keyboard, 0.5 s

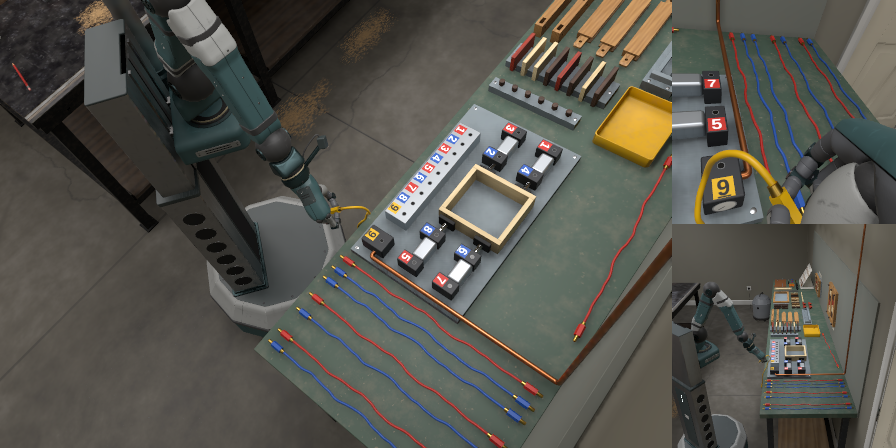R -183 1130 652, 34 91 24, 16 19 -97, 1, tips 19 35 106, 19 58 107, 6 45 63. Base. Camera 2100, -14 87 48, 99 16 0

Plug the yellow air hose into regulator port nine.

> d53 f7 s21 k8 e5 l18 x1 thumb -1 -3 3 index 0 3 3
